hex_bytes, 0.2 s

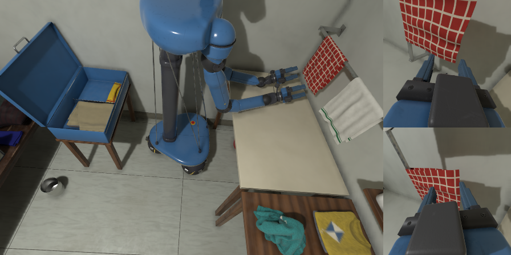R 769 754 866, 87 -50 -3, 50 87 -2, 58. L 777 753 1041, 86 -50 -4, 50 86 -2, 60. Base. Camera 1215, 8 81 58, 99 -10 0

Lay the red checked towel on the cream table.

8008008008008008006137FE80A8048008008005B8800800800
